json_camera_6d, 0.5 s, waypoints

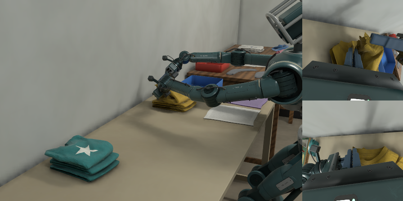R 44 -101 2121, -70 70 -16, -1 21 98, 3. L 50 -34 2112, -13 27 95, 72 -63 28, 4. Base. Camera 676, 0 -95 -30
{"right": {"position": [0.044, -0.101, 2.121], "rotation": [-0.714, -0.687, 0.136, -0.012, 0.207, 0.978], "gripper": 0.003}, "left": {"position": [0.050, -0.034, 2.112], "rotation": [-0.682, -0.723, 0.112, 0.719, -0.634, 0.283], "gripper": 0.004}, "base": [0.000, 0.000, 0.000]}

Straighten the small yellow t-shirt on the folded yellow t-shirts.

{"right": {"position": [0.044, -0.100, 2.121], "rotation": [-0.715, -0.686, 0.131, -0.013, 0.201, 0.979], "gripper": 0.002}, "left": {"position": [0.051, -0.032, 2.116], "rotation": [-0.679, -0.726, 0.113, 0.727, -0.641, 0.247], "gripper": 0.000}, "base": [0.000, 0.000, 0.000]}
